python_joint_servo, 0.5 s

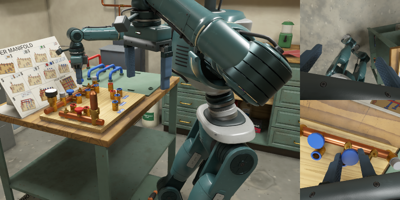R joints 73 56 -71 82 80 -94 25, 514 -373 963, 0 1 -100, -2 -100 -1, 32. L joints 128 78 -87 129 -57 115 -86, 270 309 1186, 0 1 -100, 58 -82 0, 110. Torso joints 430. Base. Camera 340 953 1399, -11 -92 -39, -99 12 0
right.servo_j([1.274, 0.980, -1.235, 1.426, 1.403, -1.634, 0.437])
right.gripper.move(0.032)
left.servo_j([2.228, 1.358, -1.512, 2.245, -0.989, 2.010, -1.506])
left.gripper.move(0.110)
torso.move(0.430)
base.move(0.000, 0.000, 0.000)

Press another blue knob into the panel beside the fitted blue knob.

right.servo_j([1.269, 0.966, -1.236, 1.413, 1.396, -1.624, 0.438])
right.gripper.move(0.022)
